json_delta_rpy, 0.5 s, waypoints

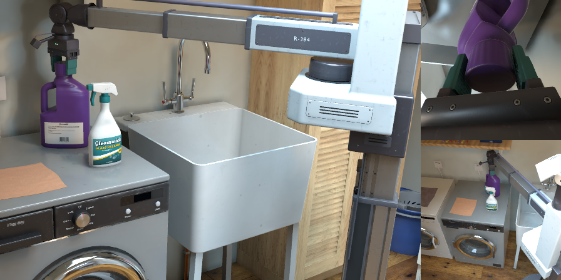R 920 1 266, 0 1 -100, 94 -33 -1, 57. Base. Camera -59 1784 723, 24 -92 -32, -96 -27 5

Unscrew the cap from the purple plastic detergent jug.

{"arm": {"position": {"x": 1.0, "y": 1.4, "z": -2.9}, "rotation": {"roll": -0.3, "pitch": -0.5, "yaw": 61.0}, "grip": 0.54}}
